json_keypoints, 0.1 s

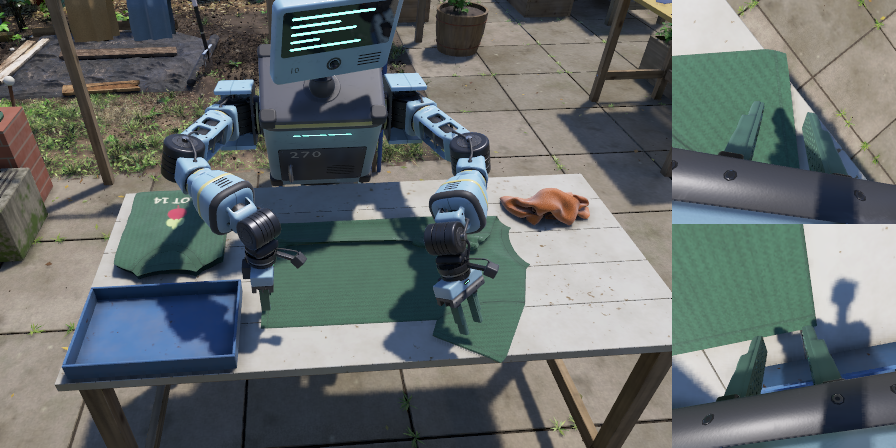R 640 -164 863, 0 -1 -100, 100 -1 0, 37. L 754 288 866, 37 29 -88, 64 -77 1, 40. Base. Camera 1542 -71 1798, -78 6 -63, 8 100 0
{"right": {"points": [640.6, -162.9, 982.6, 611.8, -163.4, 862.7, 669.0, -163.7, 862.5]}, "left": {"points": [710.2, 253.1, 972.2, 773.3, 265.1, 866.4, 734.9, 311.8, 866.1]}, "base": [0.0, 0.0, 0.000]}

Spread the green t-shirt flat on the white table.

{"right": {"points": [641.6, -163.0, 980.1, 612.8, -163.5, 860.2, 670.0, -163.8, 860.0]}, "left": {"points": [711.4, 255.1, 969.2, 774.5, 267.1, 863.4, 736.0, 313.7, 863.0]}, "base": [-0.1, 0.1, 0.000]}
